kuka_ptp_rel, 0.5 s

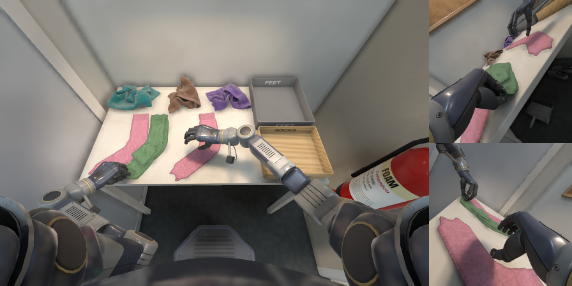R joints 21 32 -64 59 107 -45 -91, 494 89 865, 12 56 -82, 17 80 57, 50, tips 15 14 125, 21 79 126, 4 79 125, -13 80 122, -27 82 110. L joints 31 5 34 79 58 -92 -99, 375 368 823, 35 -21 -91, -78 48 -40, 0, tips 14 -39 125, 22 -51 126, 4 -49 126, -13 -48 121, -28 -50 110. Torso joints 661. Base. Head 0 58. Camera 102 1 1508, 53 0 -85, 0 -100 0

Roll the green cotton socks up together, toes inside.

R: GRIP(50.1)
L: PTP_REL {A1 0.08, A2 0.09, A3 0.04, A4 0.17, A5 -0.06, A6 -0.23, A7 0.15}
L: GRIP(16.8)
L: SET_thumb({thumb_x -0.3, thumb_y 16.8, thumb_z 2.9})
L: SET_index({index_x -0.2, index_y -15.6, index_z 1.4})
L: SET_middle({middle_x -0.2, middle_y -13.3, middle_z 0.4})
L: SET_ring({ring_x 0.0, ring_y -11.9, ring_z 0.3})
L: SET_little({little_x 0.8, little_y -12.3, little_z -0.1})
